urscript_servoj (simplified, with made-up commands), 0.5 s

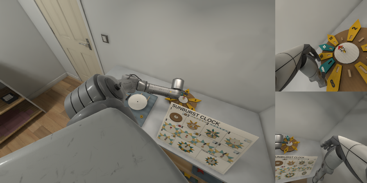R joints 117 48 -65 112 -89 98 -90, 449 2 1464, 0 0 -100, 100 0 0, 104, tips 9 -10 133, 25 112 135, 7 113 135, -11 113 131. L joints 30 44 -49 83 16 -68 69, 674 395 908, -9 12 -99, -91 -41 3, 26, tips 15 -21 122, 17 -79 123, 7 -48 72, -11 -45 64. Torso joints 924. Base. Head 59 50. Camera 97 68 1619, 33 55 -76, 85 -52 0
right: servoj([2.0461, 0.8338, -1.1374, 1.9531, -1.5610, 1.7074, -1.5702])
right: rq_move(0)
right: set_thumb([0.009, -0.010, 0.133])
right: set_index([0.025, 0.112, 0.135])
right: set_middle([0.007, 0.113, 0.135])
right: set_ring([-0.011, 0.113, 0.131])
left: servoj([0.5190, 0.7634, -0.8513, 1.4534, 0.2778, -1.1879, 1.2054])
left: rq_move(190)
left: set_thumb([0.015, -0.021, 0.122])
left: set_index([0.017, -0.079, 0.123])
left: set_middle([0.007, -0.048, 0.072])
left: set_ring([-0.011, -0.045, 0.064])
set_torso([0.924])
set_base([0.000, 0.000, 0.0000])
set_head([1.0221, 0.8671])

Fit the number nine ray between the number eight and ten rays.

left: servoj([0.5224, 0.7647, -0.8495, 1.4586, 0.2832, -1.1959, 1.2014])
left: rq_move(198)
left: set_thumb([0.015, -0.024, 0.122])
left: set_index([0.017, -0.078, 0.123])
left: set_middle([0.007, -0.047, 0.081])
left: set_ring([-0.011, -0.043, 0.071])
set_base([0.000, 0.000, 0.0001])
